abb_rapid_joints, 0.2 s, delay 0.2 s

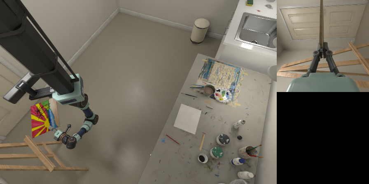R joints -61 -1 130 -100 -102 -40, 307 90 260, 71 -70 0, 0 0 -100, 3. Torso joints 150. Base. Camera -398 615 1451, -5 -48 -87, -97 23 -7
MoveAbsJ [-61.0,-0.9,130.1,-99.9,-102.0,-39.9], vmax, fine, tool0;
g_MoveTo 2.8;
Set_torso [150.3];
Set_base [0.0,0.0,0.0];

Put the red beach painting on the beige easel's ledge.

MoveAbsJ [-60.9,-1.0,129.9,-100.1,-101.7,-39.8], vmax, fine, tool0;
g_MoveTo 0.4;
Set_base [9.9,3.9,-0.9];
